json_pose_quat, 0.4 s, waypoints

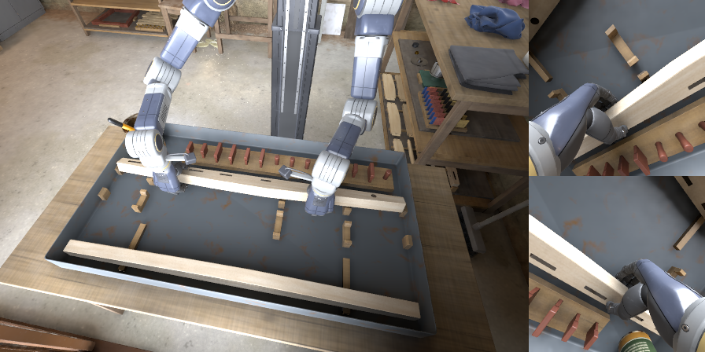R 413 -283 50, -73 -1 -68, 68 1 -73, 37, tips 15 21 124, 21 73 126, 4 73 126, -12 74 122, -28 70 110. L 410 131 50, -73 -1 -68, -68 -1 73, 37, tips 15 -21 124, 20 -73 126, 4 -73 125, -13 -74 122, -28 -72 109. Base. Camera 872 74 744, -58 -12 -80, -19 98 -1
{"right": {"position": [0.413, -0.283, 0.050], "rotation": [0.279, -0.644, -0.653, 0.285], "gripper": 0.037, "thumb": [0.015, 0.021, 0.124], "index": [0.021, 0.073, 0.126], "middle": [0.004, 0.073, 0.126], "ring": [-0.012, 0.074, 0.122], "little": [-0.028, 0.070, 0.110]}, "left": {"position": [0.410, 0.131, 0.050], "rotation": [0.285, 0.651, -0.645, -0.281], "gripper": 0.037, "thumb": [0.015, -0.021, 0.124], "index": [0.020, -0.073, 0.126], "middle": [0.004, -0.073, 0.125], "ring": [-0.013, -0.074, 0.122], "little": [-0.028, -0.072, 0.109]}, "base": [0.000, 0.000, 0.000]}

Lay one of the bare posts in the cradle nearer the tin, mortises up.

{"right": {"position": [0.405, -0.283, 0.045], "rotation": [0.270, -0.650, -0.656, 0.274], "gripper": 0.060, "thumb": [0.015, 0.010, 0.124], "index": [0.021, 0.084, 0.125], "middle": [0.004, 0.085, 0.125], "ring": [-0.013, 0.084, 0.121], "little": [-0.028, 0.084, 0.109]}, "left": {"position": [0.402, 0.131, 0.044], "rotation": [0.274, 0.658, -0.647, -0.272], "gripper": 0.059, "thumb": [0.015, -0.010, 0.124], "index": [0.020, -0.085, 0.125], "middle": [0.004, -0.086, 0.125], "ring": [-0.012, -0.086, 0.121], "little": [-0.029, -0.086, 0.109]}}
